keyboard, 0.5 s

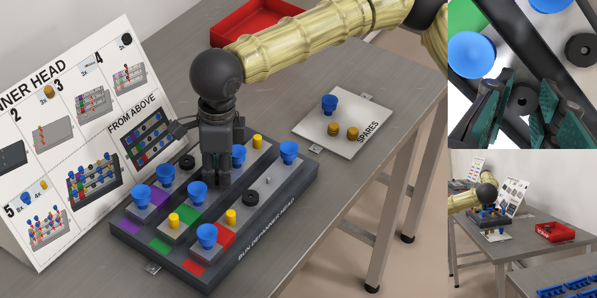R -12 932 885, 0 100 1, 6 -1 100, 27. Base. Camera 1871, 0 70 71, 100 0 0

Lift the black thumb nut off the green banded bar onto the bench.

> r15 w1 q1 x10
